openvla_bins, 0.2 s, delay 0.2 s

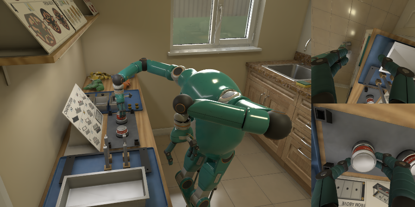R -231 65 1486, 1 91 42, 39 39 -83, 51, tips 0 -35 145, 12 34 146, -12 34 146. L 98 215 870, 2 91 42, -92 18 -36, 71, tips 0 45 145, 12 -44 146, -12 -44 147. Base. Camera 775, -1 -90 -43

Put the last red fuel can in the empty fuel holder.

128 132 130 128 128 128 75 128 128 128 128 128 128 128 128 128 128 128 128 128 128 128 146 128 128 128 128 128 128 128 128 128 128 128 128
